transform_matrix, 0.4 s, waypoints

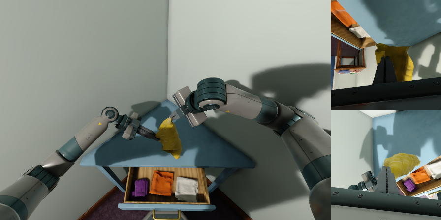R 512 -36 1121, 38 33 -86, -69 -51 -51, 2. L 504 40 956, -15 -83 -54, 98 -18 0, 2. Base. Head 0 49. Camera 134 0 1597, 66 0 -75, 0 -100 0
right matrix: 0.609 -0.694 0.385 0.512 -0.793 -0.512 0.331 -0.036 -0.032 -0.506 -0.862 1.121; gripper: 0.002
left matrix: 0.092 0.984 -0.151 0.504 0.534 -0.177 -0.827 0.040 -0.840 -0.005 -0.542 0.956; gripper: 0.002
base: 0.000 0.000 0.000
head: 0.000 0.848

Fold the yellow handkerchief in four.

right matrix: 0.609 -0.693 0.385 0.512 -0.792 -0.513 0.330 -0.035 -0.032 -0.506 -0.862 1.121; gripper: 0.000
left matrix: 0.094 0.984 -0.149 0.504 0.535 -0.176 -0.826 0.041 -0.839 -0.002 -0.543 0.955; gripper: 0.005
